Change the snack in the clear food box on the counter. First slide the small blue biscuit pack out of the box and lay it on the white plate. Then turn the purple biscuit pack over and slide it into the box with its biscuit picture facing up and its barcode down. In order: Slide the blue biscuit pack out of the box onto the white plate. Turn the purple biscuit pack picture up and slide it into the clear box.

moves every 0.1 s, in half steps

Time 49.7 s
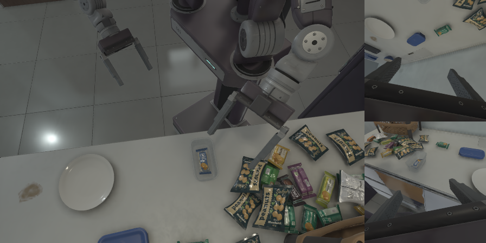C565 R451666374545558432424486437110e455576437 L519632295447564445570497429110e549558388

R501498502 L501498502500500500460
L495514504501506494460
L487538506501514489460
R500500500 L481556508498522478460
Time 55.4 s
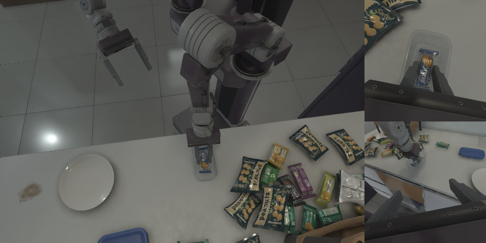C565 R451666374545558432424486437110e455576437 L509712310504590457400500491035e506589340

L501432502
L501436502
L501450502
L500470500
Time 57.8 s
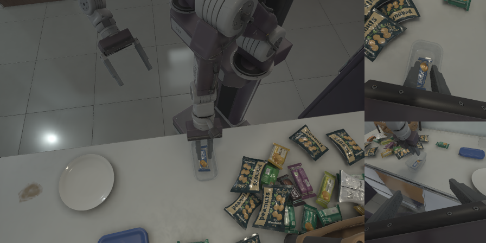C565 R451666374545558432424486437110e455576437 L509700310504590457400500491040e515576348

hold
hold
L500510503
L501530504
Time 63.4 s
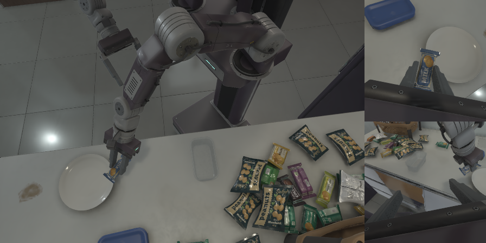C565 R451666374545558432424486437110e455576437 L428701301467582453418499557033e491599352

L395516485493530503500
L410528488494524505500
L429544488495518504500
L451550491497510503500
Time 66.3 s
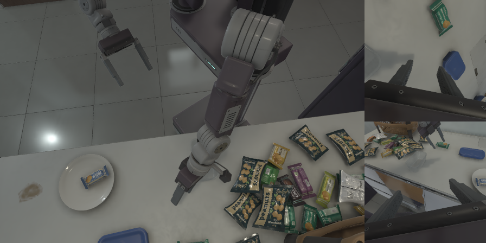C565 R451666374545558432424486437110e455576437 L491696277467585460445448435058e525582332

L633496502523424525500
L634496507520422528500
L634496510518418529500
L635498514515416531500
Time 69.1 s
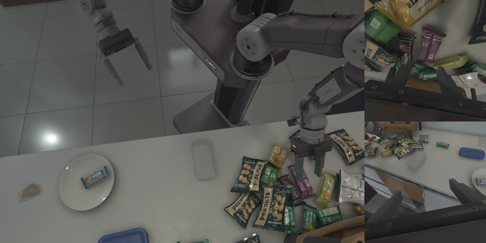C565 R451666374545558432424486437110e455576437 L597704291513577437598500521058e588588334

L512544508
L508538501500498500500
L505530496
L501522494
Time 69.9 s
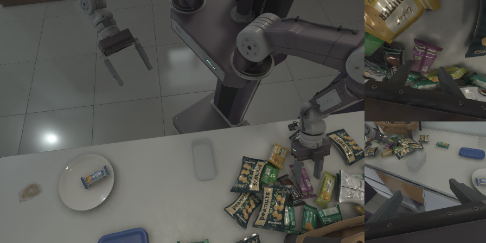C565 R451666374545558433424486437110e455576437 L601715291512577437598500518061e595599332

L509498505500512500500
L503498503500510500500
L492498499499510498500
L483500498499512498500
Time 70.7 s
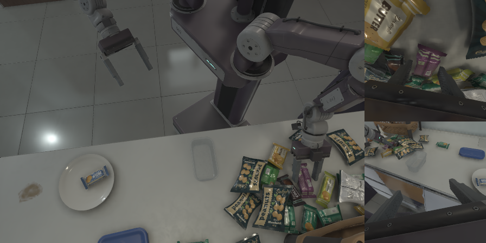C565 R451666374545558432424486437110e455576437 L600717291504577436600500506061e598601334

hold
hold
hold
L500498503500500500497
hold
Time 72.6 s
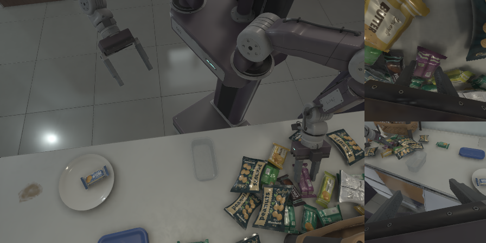C565 R451666374545558432424486437110e455576437 L600718292504577436600500506045e598601334

L503480526
L500460526
L496440521
L495430519
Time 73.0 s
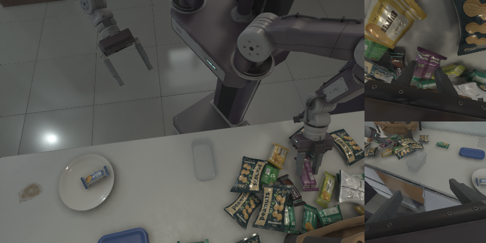C565 R451666374545558432424486437110e455576437 L600710297504577436600500506045e598594340

L494436515
L496450511
L498470507
hold
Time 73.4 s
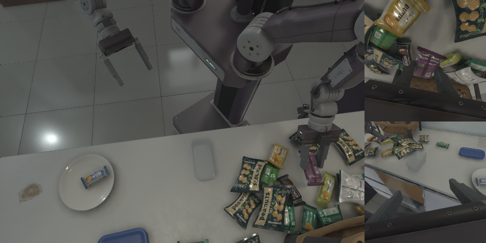C565 R451666374545558432424486437110e455576437 L599700299504577436600500506045e593583345

L500496500
hold
L498498501
L493496503500500503500
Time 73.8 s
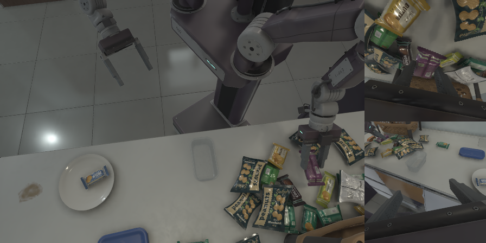C565 R451666374545558432424486437110e455576437 L599699299504577436600500506045e593583345

L474490509503498510500
L456484513508496519500
L450482512511496527500
L452482511515494534500
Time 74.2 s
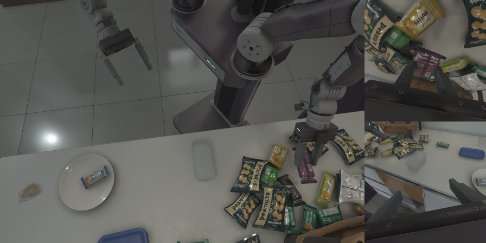C565 R451666374545558432424486437110e455576437 L593697300497580440599510508045e589579347

L458484511516494536500
R505498496500498500460 L460486512516494536500
R523498481498496501460 L459484513516492536500
R545496463494490505460 L456482513517492540500
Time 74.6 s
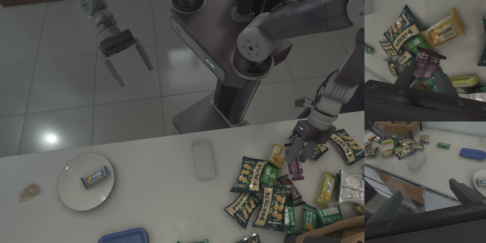C565 R453666372546558433425486436106e456576436 L583693303476583450592536517045e586575349

R567494443488476510460 L450480512519492546500
R583492430483466514490 L443478515523490551500
R590492424480460516500 L436474516527488555500
R592492423478456518500 L433470519528488560500
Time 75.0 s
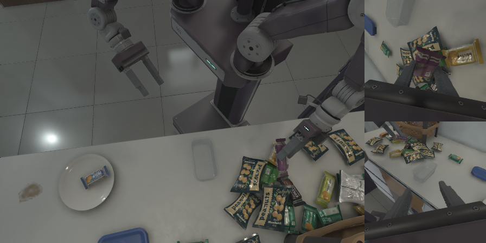C565 R470665358555556438443472423065e462576426 L571689306450578461572562532045e587576348

R593490422477456519500 L428468520528488563500
R595490423477456519500 L430466518528488563500
R593492424477456519500 L431464517526488561500
R592492426477456519500 L433462516526488561500
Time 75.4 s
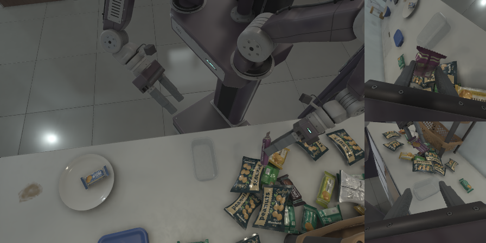C565 R490664341566557450476453415065e470580413 L557682310423556470536577552045e593583344

R590492424477456519500 L435462515526488564500
R590492424478456518500 L436462513526488561500
R587494427479460515500 L438462512524490558500
R576494435482468512500 L440464512522490552500
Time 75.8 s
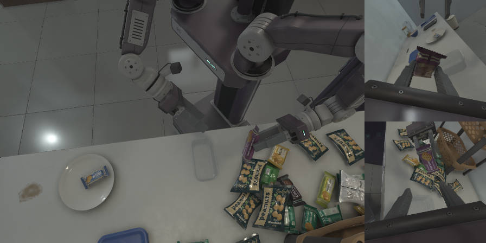C565 R510663324572559464510440421065e478590401 L543674312407524470496572569045e598595339

R556494452488482507500 L449470513516492536500
R534494469494494502500 L460476512509496521500
R513496487 L478486508
L491496505
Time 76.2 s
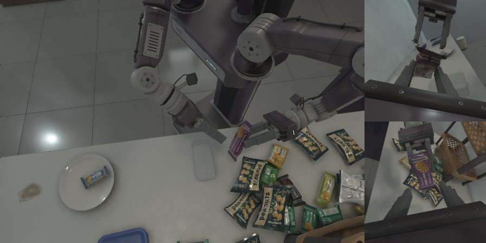C565 R519662316573560468519436425065e483596396 L535669314406509468481564575045e599599336

hold
hold
hold
hold
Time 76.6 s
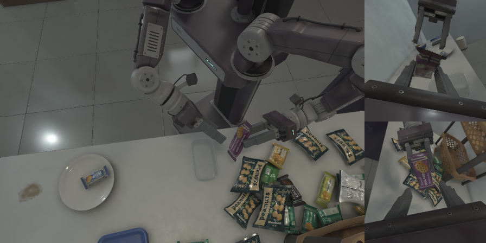C565 R518662316573560467519436425065e483596396 L535669314406509468481564575045e599599336

hold
R498498504
hold
hold
R498498501
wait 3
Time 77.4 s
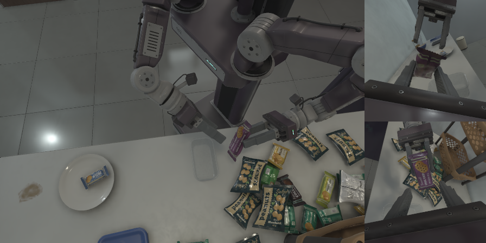C565 R518662316573560467519436425065e482595396 L535669314406509468481564575045e599599336

hold
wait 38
R519514495
R539530484
R548538479
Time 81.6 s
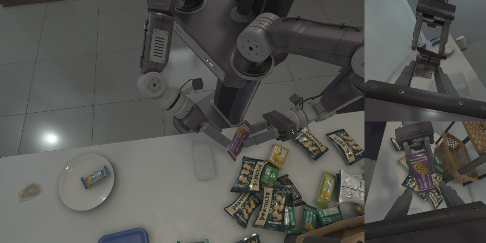C565 R524666314573560467519436425065e484598394 L534669314406509468481564574045e599599336

R546538481
R536530487
R525520493
R510508497
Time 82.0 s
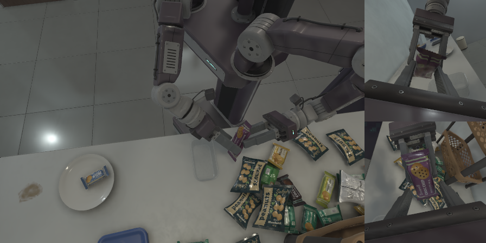C565 R531672311573560467519436425065e488604391 L535669314406509468481564575045e599599336

R503502500
hold
hold
R500498503500500500497
hold
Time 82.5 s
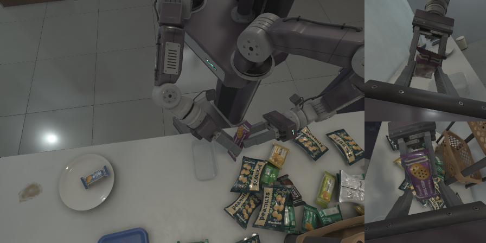C565 R531672311573560467519436425062e489604391 L535669314406509468481564575045e599599336

R498498504500500500497
hold
R498498501500500500497
hold
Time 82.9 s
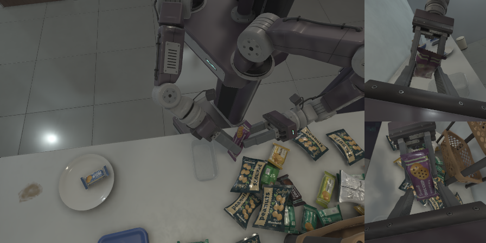C565 R531672311573560467519436425055e489604391 L535669314406509468481564574045e599599336

R500500503500500500497
hold
R500498503500500500497
hold
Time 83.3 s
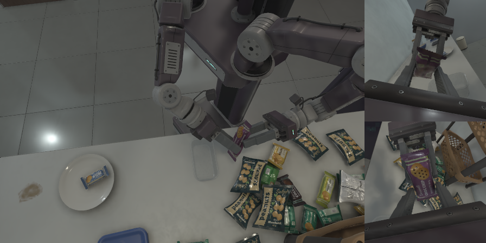C565 R531672311573560467519436425049e489604391 L535669314406509468481564574045e599599336

R498498501500500500497
hold
R497498503499500498497
hold
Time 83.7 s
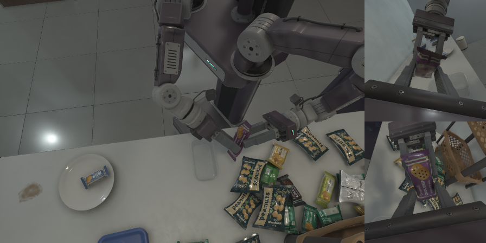C565 R531672311573560467519436425045e489604391 L534669314406509468481564574045e599599336

R498498501500500500497
hold
hold
L500498503
hold
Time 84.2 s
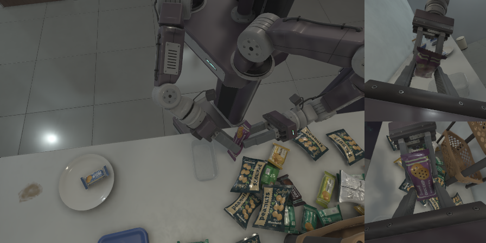C565 R531672311573560467519436425044e489604391 L535669314406509468481564575045e599599336

hold
L500498503500500500523
hold
hold
hold
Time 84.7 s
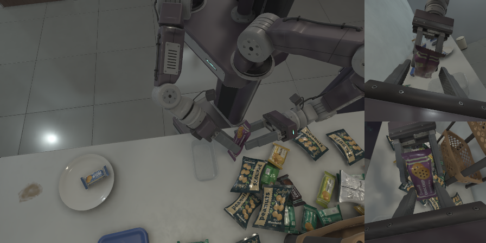C565 R531672311573560467519436425044e489604391 L535669314406509468481564575068e599599336

R488494507497498503500 L512498506
R466488512496494508500 L538494515
R456494513492482519500 L567488523500500500540
R458514506485468538500 L593480522500500500540
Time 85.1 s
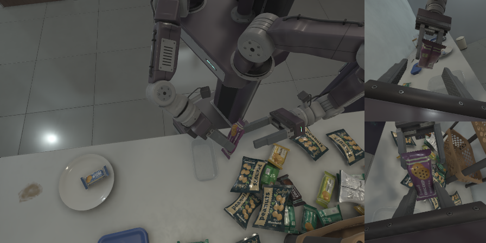C565 R525671312570564470528436429044e487603391 L543668316406509468481564575097e603598342

R463532496479458550500 L593474512500500500513
R467538491479454556500 L571474502
R467542488479454556500 L540482496
R469540487477452557500 L514490499
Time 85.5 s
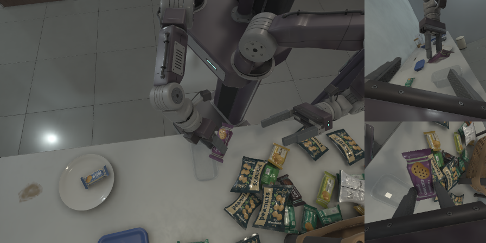C565 R518679310549584478572447455043e491612388 L558664317406509468481564575110e606596349

R467540488477452557500
R468540490476454556500
R474540490477456555500
R478538492479456553500
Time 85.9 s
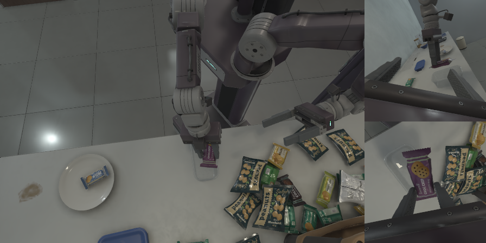C565 R512688307519595476597478492043e498613387 L559663317406509468481564575110e606596349

R484540493483464542500
R490544498489480524500
R496534501496492511500
R497516503
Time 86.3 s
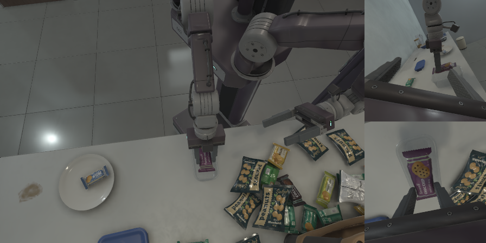C565 R510697306504595470599500511043e503612388 L559663317406509468481564575110e606596349

hold
hold
hold
hold
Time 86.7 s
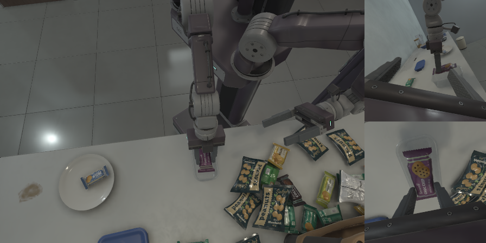C565 R509697306503595470599500511043e503613388 L559663317406509468481564575110e606596349

hold
hold
hold
hold
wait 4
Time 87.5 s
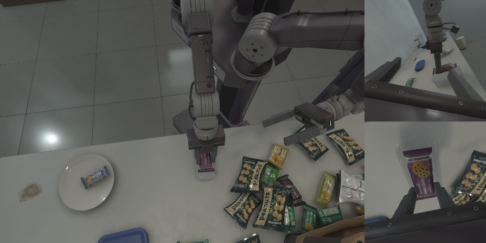C565 R509697306503595470599500511043e503613388 L559663317406509468481564575110e606596349

hold
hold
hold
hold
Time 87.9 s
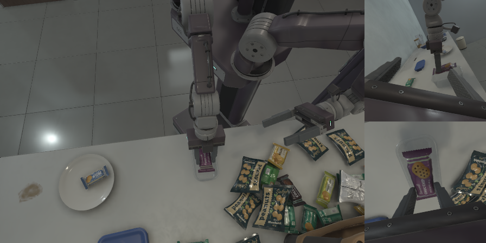C565 R509697306503595470599500511043e503613388 L559663317406509468481564575110e606596349

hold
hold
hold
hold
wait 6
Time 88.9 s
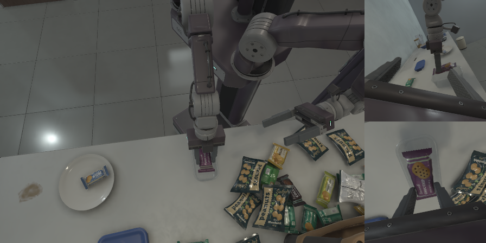C565 R509697306503595470599500511043e503613388 L559663317406509468481564575110e606596349

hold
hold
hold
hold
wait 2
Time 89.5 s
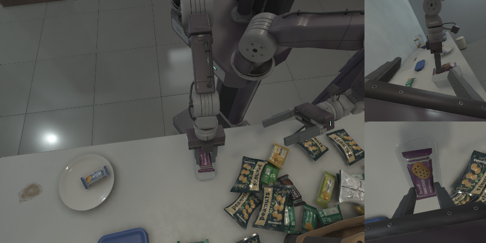C565 R509697306503595470599500511043e503613388 L559663317406509468481564575110e606596349

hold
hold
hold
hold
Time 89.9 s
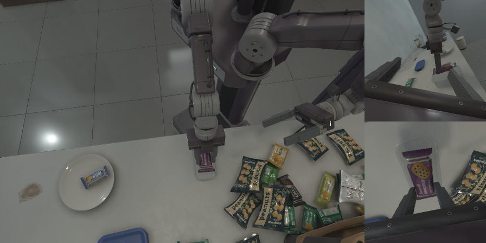C565 R509697306503595470599500511043e503613388 L559663317406509468481564575110e606596349

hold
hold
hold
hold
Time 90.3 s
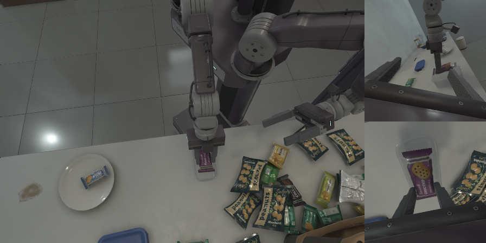C565 R509697306503595470599500511043e503613388 L559663317406509468481564575110e606596349

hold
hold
R498522501
R500546500498498501500
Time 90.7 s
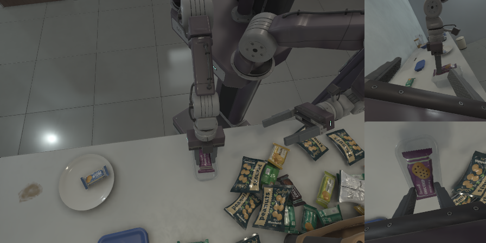C565 R510701306503595470599500511043e503614387 L559663317406509468481564575110e606596349

R500554500
R498548501
R498540501
R498528501
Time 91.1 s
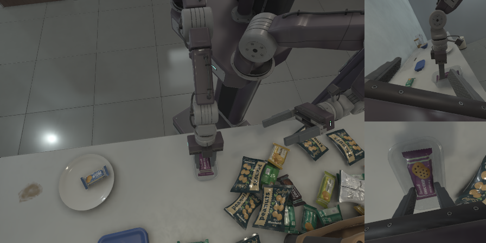C565 R510711306503595469599501511043e503621386 L559663317406509468481564575110e606596349

R498514504
R498502504500500500506
hold
R498498501
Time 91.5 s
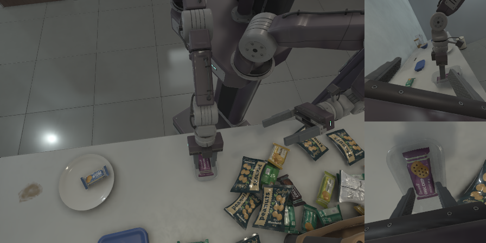C565 R510712306503595469599501511049e503623386 L559663317406509468481564575110e606596349

hold
R497498503499500498497
R498486507
R498472510
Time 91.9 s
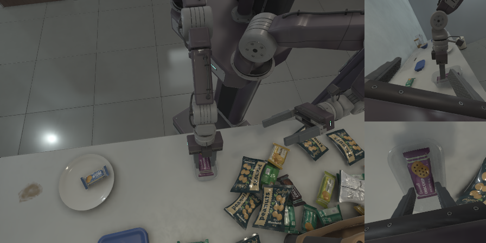C565 R510710306503595469599500511046e503621386 L559663317406509468481564575110e606596349

R497474515
R497486518
hold
R497498505
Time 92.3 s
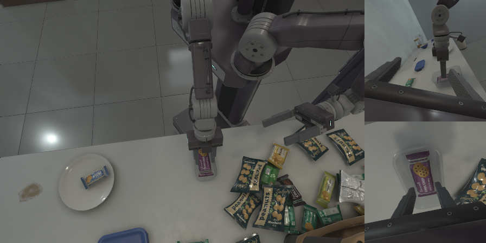C565 R509707309503595469599500511046e503614387 L559663317406509468481564575110e606596349

hold
R498500501502500499497
R498498501
R498498501500500500500
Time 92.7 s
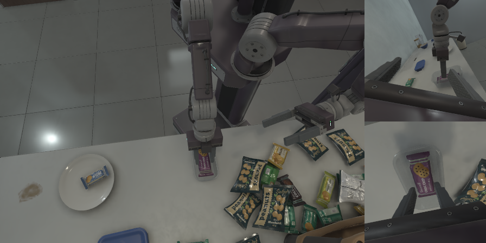C565 R509707309504595469599500511043e502615387 L559663317406509468481564575110e606596349

R498498501500500500497
hold
R497500503500500500497
hold
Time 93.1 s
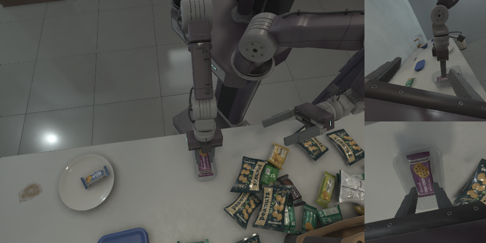C565 R509707309504595470599500511037e503615387 L559663317406509468481564575110e606596349

R498498501500500500497
hold
R500500503500500500497
hold
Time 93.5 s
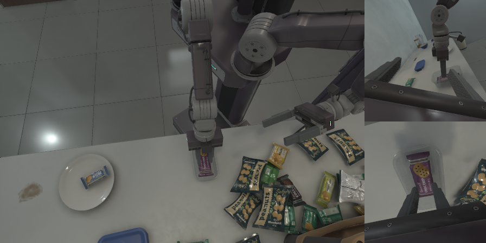C565 R509707309504595470599500511031e503615387 L559663317406509468481564575110e606596349

R497498503500500500497
hold
R498498501500500500497
R498500501
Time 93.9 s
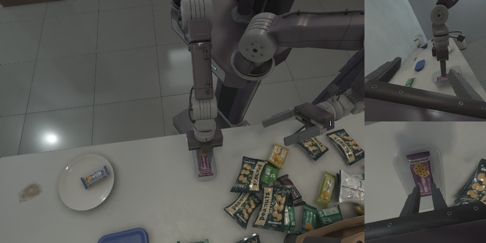C565 R509707309503595470599500511025e503615387 L559663317406509468481564575110e606596349

R498500501500500500497
hold
R498498504500500500497
hold
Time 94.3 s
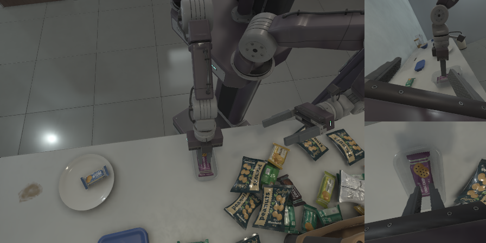C565 R509707309503595470599500511019e503615387 L559663317406509468481564575110e606596349

R498500501499500498497
hold
R498510501500500500500
R498518501
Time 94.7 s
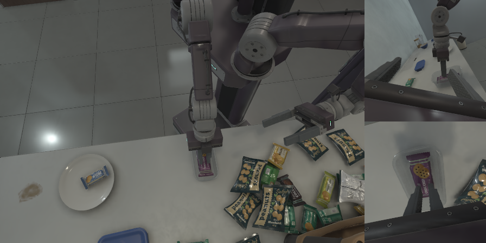C565 R509709309504595470599500511016e503615387 L559663317406509468481564575110e606596349

R498520501
R497518503
R497518503
R498516501
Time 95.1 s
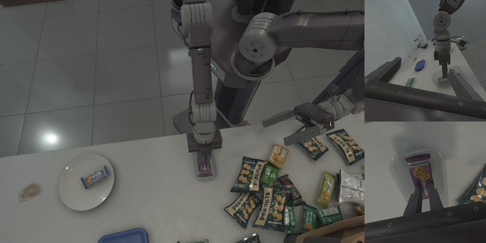C565 R509713309504595470599500511017e503618386 L559663317406509468481564575110e606596349

hold
hold
hold
R498474501
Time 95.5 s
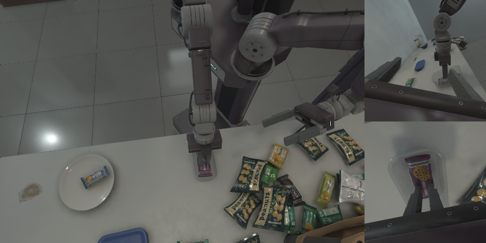C565 R509713309503595470599500511017e503619386 L559663317406509468481564575110e606596349

R497446503
R498420507
R497408513500500500540
R495404535500500500540
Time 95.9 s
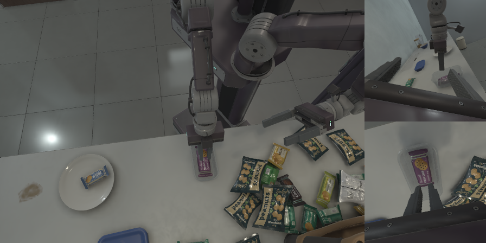C565 R509696310503595469599500511016e502607389 L559663317406509468481564575110e606596349

R493410555500500500540
R492430553500500500540
R493454539503500500540
R495478519503500500540
